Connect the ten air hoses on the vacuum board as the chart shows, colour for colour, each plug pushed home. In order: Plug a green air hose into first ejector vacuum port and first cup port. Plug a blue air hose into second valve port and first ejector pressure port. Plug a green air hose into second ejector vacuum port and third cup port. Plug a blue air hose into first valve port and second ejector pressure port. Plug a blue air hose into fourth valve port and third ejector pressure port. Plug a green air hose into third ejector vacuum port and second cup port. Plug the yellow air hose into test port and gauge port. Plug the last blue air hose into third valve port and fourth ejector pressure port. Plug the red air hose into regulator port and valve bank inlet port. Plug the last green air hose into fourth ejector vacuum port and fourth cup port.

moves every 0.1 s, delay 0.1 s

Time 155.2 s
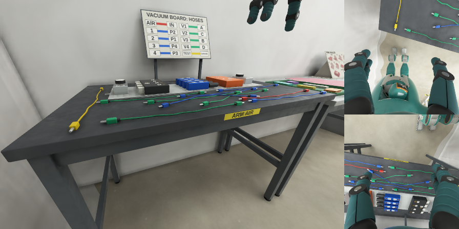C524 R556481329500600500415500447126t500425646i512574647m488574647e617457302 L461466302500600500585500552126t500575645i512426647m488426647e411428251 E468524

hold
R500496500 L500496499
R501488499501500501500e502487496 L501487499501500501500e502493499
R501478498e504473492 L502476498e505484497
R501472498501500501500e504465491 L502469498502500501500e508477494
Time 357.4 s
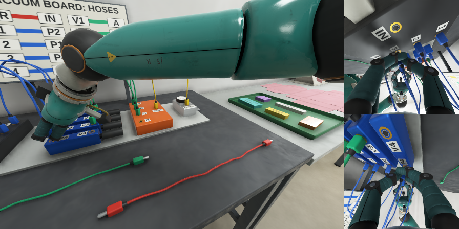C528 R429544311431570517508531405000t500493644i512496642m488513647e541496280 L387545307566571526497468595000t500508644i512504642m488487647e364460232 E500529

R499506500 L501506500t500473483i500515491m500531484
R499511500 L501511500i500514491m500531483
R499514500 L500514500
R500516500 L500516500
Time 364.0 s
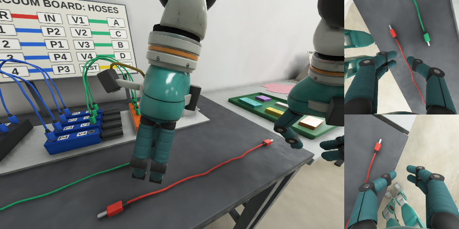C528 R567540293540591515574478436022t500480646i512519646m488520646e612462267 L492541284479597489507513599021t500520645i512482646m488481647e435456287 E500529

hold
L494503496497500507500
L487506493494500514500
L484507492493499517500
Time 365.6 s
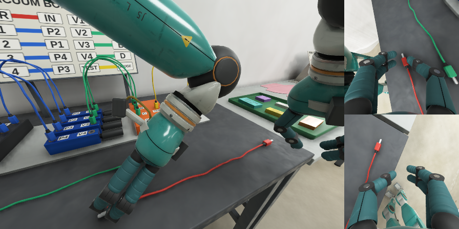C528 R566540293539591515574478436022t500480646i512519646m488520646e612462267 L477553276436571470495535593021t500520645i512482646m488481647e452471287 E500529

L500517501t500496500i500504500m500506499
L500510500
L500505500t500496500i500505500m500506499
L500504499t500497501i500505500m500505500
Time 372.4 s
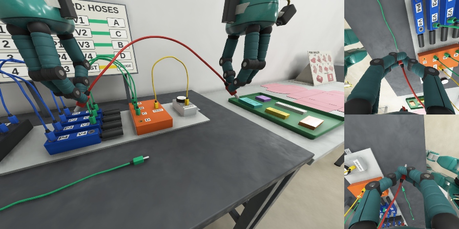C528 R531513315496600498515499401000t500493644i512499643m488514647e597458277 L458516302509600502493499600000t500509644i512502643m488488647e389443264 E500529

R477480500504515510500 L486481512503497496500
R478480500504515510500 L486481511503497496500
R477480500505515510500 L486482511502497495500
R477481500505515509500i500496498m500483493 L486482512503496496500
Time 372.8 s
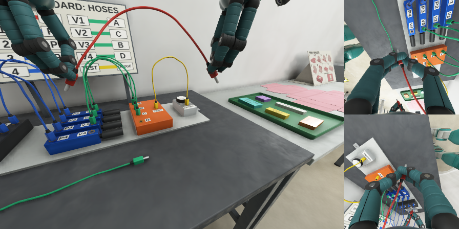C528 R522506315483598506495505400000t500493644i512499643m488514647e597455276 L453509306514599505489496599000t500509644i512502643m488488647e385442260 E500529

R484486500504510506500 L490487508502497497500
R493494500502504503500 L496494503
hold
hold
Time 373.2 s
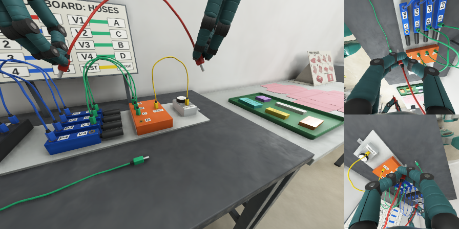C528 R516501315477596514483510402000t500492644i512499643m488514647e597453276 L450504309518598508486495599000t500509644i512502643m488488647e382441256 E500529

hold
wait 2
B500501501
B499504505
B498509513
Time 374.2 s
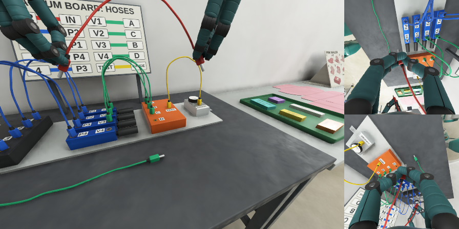C528 R516501315477596513483510402000t500492644i512499643m488514647e594453277 L450504309517598508486495599000t500509644i512502643m488488647e380441254 E500529

B493533548
B493534550
B492535551
B493534550
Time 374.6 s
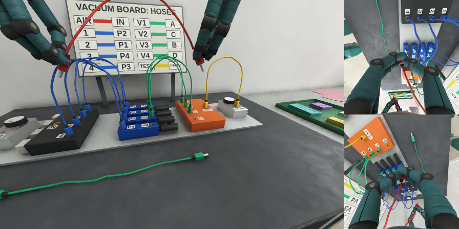C528 R516501315477596513483510402000t500492644i512499643m488514647e593453277 L450504309518598508486494599000t500509644i512502643m488488647e379441254 E500529

B493532548
B494529543
L501500500 B495525537
B496520530
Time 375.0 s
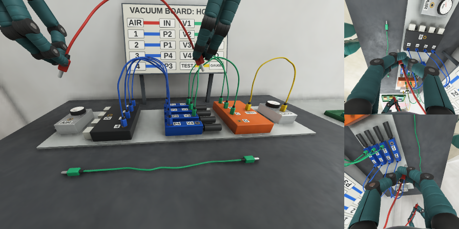C528 R516501315477596513483510402000t500492644i512499643m488514647e597453276 L450504309518598508486495599000t500509644i512502643m488488647e383441256 E500529

B497515522
B498509512
hold
hold
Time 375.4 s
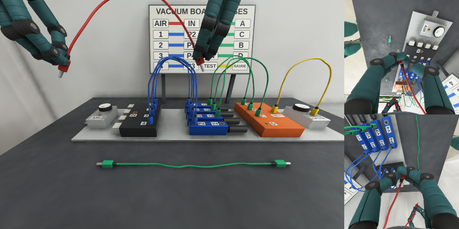C528 R516501315477596514483510402000t500492644i512499643m488514647e597453276 L450504309518598508486495599000t500509644i512502643m488488647e383441256 E500529

hold
hold
hold
hold
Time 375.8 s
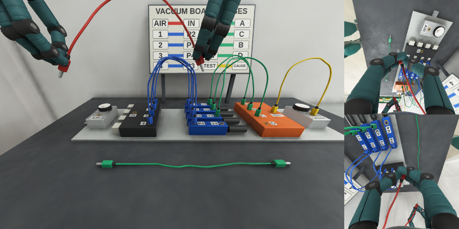C528 R516501315477596514483510402000t500492644i512499643m488514647e597453276 L450504309517598508486495599000t500509644i512502643m488488647e382441256 E500529

hold
hold
R481498506502507502500 L498508512502498497500
R462496511503514504500 L496517525504497495500
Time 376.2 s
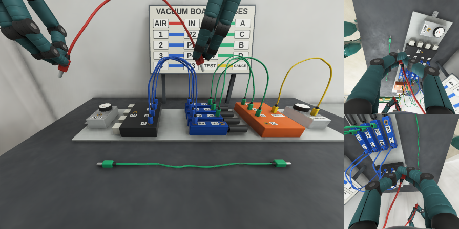C528 R515501316477596514482510402000t500492644i512499643m488514647e595453277 L450504310518598508486494599000t500509644i512502643m488488647e382442256 E500529

R453496514504516505500 L494522530505497494500
R454495514505517505500 L495521530505496494500i500504498m500517492
R455495513505517504500t500512495i500495498m500481492 L496520529505496494500t500486494i500506497m500520491
R455495513505517504500t500515493i500493496m500478490 L497519529505496493500t500483491i500509495m500522489
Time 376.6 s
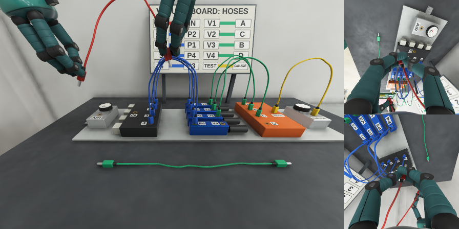C528 R496499322475593526458514410000t500492644i512499643m488514647e579451282 L448513323526595516479490597000t500509644i512502643m488488647e382448259 E500529

R456497513505517504500t500512495i500495498m500481492 L495519528506496493500t500480489i500511494m500525487
R458500513506517503500t500515492i500493496m500479490 L494519526506496494500t500477487i500512493m500527486
R466507512506516503500t500518490i500491494m500476488 L492516520506497495500t500475484i500514491m500529483
R475514510506516503500t500521488i500489493m500474487 L490513512506497495500t500480488i500510494m500526486
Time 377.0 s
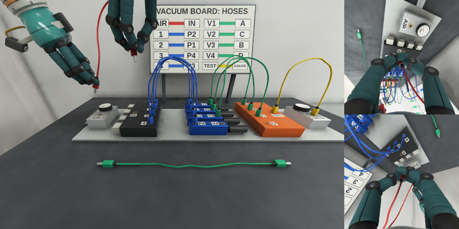C528 R477498328479589539436518425000t500493644i512498643m488514647e560450285 L446522335534591524473485595000t500508644i512504642m488488647e382455261 E500529

R484522509507517503500t500523486i500487492m500471485 L488509504506496494500t500485493i500506497m500522489
R489527508507517502500t500518490i500491495m500475488 L486507499506496494500t500491496i500501499m500518492
R493531507506516502500t500512494i500496498m500479491 L484506497505496494500
R494532508506516502500t500509496i500499499m500482492 L483507496505496494500
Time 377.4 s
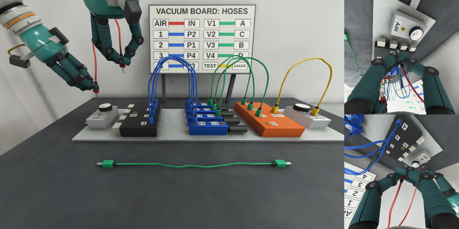C528 R471506332486585551421521442000t500493644i512497642m488514647e553454285 L442525337539586533467480592000t500509644i512504643m488488647e378457257 E500529

R495533508507517501500 L484507496506496495500
R494533508507517500500 L485507497506497495500
R495535512508516500500 L489511500506497494500
R497536516508513500500 L494516504507497493500
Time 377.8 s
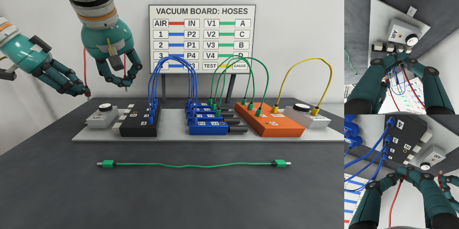C528 R469522336500578562408525469000t500492644i512499643m488514647e539464284 L434528336544579543459475588000t500509644i512503642m488488647e372460248 E500529

R501533519508508499500t500513493i500495497m500480490 L502520510507498494500e501512503
R503525520507503499500t500517491i500492496m500477489 L509520514506499496500
R502514513504501499500t500520489i500490494m500475487 L508513510503500498500
R501506504t500519490i500491495m500475488 L503507503
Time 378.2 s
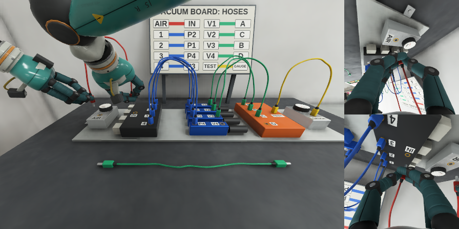C528 R469533344507572569406528481000t500493644i512498642m488514647e534472282 L435535339549571551455471584000t500509644i512503642m488488647e372464250 E500529

R500500500501500500500t500515492i500494497m500478490
Rt500509496i500498499m500482492
hold
Ri500498499
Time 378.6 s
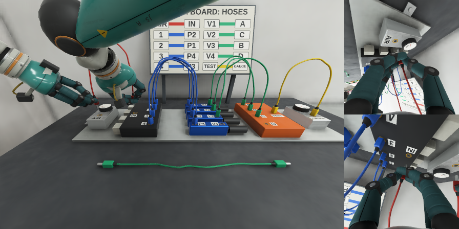C528 R469535345508570571406529482000t500493644i512498642m488514647e533473282 L436537340549571551455471584000t500509644i512503642m488488647e373466251 E500529

hold
hold
hold
hold
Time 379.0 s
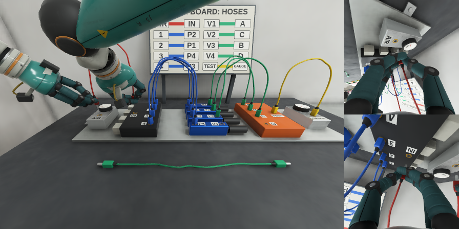C528 R469535345508571570406529482000t500492645i512498643m488514647e533473282 L436537340549571551455471584000t500509644i512503642m488488647e373466251 E500529

R500507498 L500508499
R499514496 L500516499
R499512496 L500514499
hold
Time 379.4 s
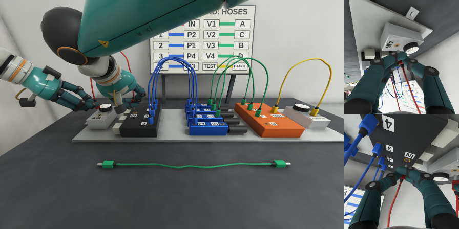C528 R469539344508571570406529482000t500492645i512498643m488514647e533475282 L436541340549571551455471584000t500509644i512503642m488488647e373468252 E500529

hold
hold
hold
hold
R501503499e500498501 L500502500
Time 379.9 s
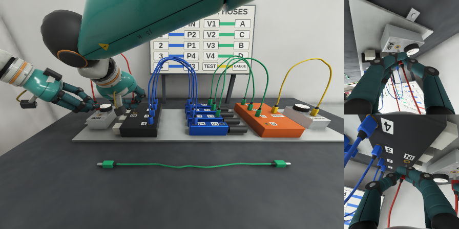C528 R469539344508570571406529482000t500492645i512498643m488514647e533475282 L436541340549571551455471584000t500509644i512503642m488488647e373468252 E500529

R501505499 L500504500
R500506499 L500505500
R500505500 L500504501
R500506500 L500506500
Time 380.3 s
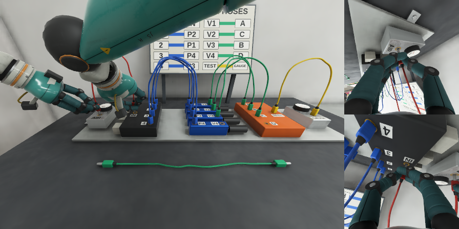C528 R469541343508570571406529482000t500492645i512498643m488514647e533475282 L436543340549571551455471584000t500509644i512503642m488488647e373468252 E500529

R500506500 L500507500
R500505500
Rt500514493i500495497m500480491 L500503500t500488494i500504498m500519491
R500504500t500518491i500493496m500478490 Lt500484493i500506497m500521490
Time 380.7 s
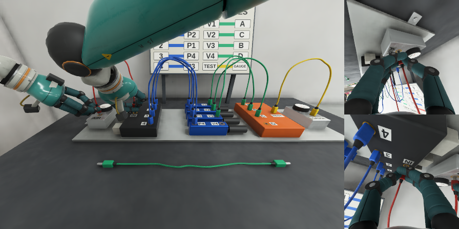C528 R469542344508570571406529482000t500492645i512498643m488513646e532476282 L436544340549571551455470584000t500509644i512503642m488488647e374470253 E500529

Rt500521488i500490494m500476488 Lt500481490i500509495m500523488
Rt500523486i500489493m500473486 L500502500t500478488i500511494m500526487
Rt500527483i500486491m500470484 Lt500475485i500513492m500529484
R500500500 L500505500t500473483i500514491m500530483
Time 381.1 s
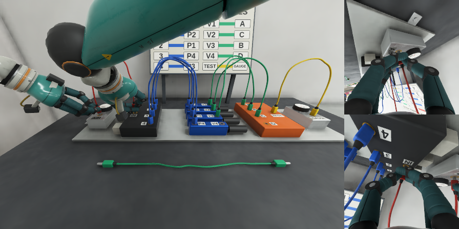C528 R469542343508570571406529482000t500493644i512496641m488513646e532476282 L436545340549571551455471584000t500508644i512505642m488488647e374470253 E500529

R500495500i500487492 L500510500
R500493500 L501513500m500531483
R500495499t500523487i500490494m500472486 L500516499t500474484
R499499498t500517491i500494497m500476489 L500516499
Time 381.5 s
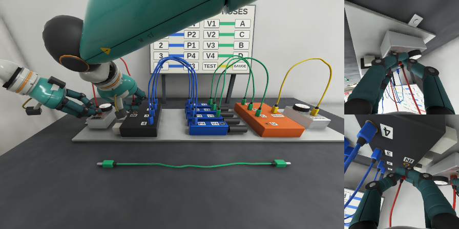C528 R469540343508570571406529482000t500493644i512496641m488514646e533475282 L436547340549570551455470584000t500508643i512506641m488488647e374471253 E500529

Rt500512495i500498499m500480491 Lt500472482m500528486
R499502501t500509496i500499500m500482492
R500504502i500499500
R500505501t500511495i500499499m500483493
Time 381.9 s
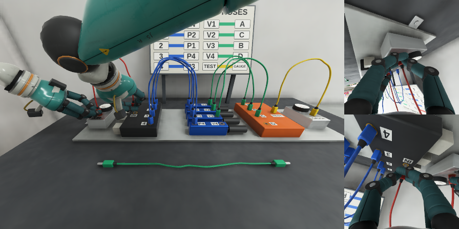C528 R469541342508571570406529482000t500492645i512497642m488514646e533475282 L436547341550569552455470584000t500507643i512506641m488488647e374472253 E500529

R500506501
R500505502
Rt500513494i500497498m500481492
Rt500517491i500494497m500479490
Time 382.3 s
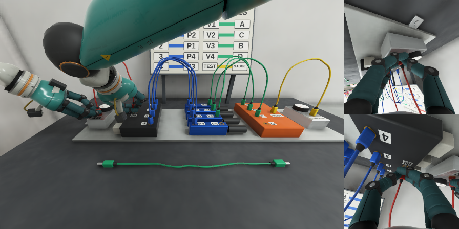C528 R469542343508570571406529482000t500492645i512497642m488513646e533477282 L436547341550569552455470584000t500507643i512506641m488488647e374472253 E500529

Rt500520489i500492495m500476488
Rt500523486i500489493m500474486
Rt500525484i500488492m500472485
R500502502t500527483i500487492m500470484 L501511499
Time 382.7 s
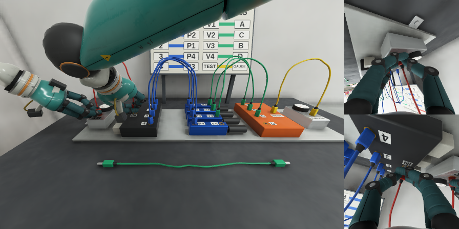C528 R469542342508570571406529482000t500493644i512496641m488513646e533477282 L436547341550569552455470584000t500507643i512506641m488488647e374472253 E500529

R500497502 L501505499
R500493503 L501500499
R501493506 L501499499
R501496506t500521488i500492495m500474486 L501498499
